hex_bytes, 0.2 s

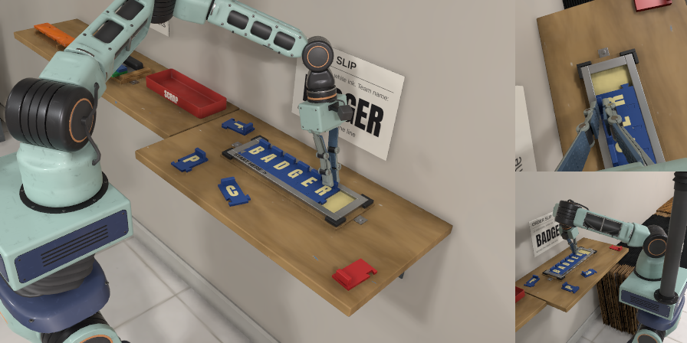R 206 714 1044, 20 96 -21, -72 0 -69, 9. Base. Camera 752, 3 56 83, 100 -6 0

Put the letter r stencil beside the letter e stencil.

8038078038177FF808D3C800800800
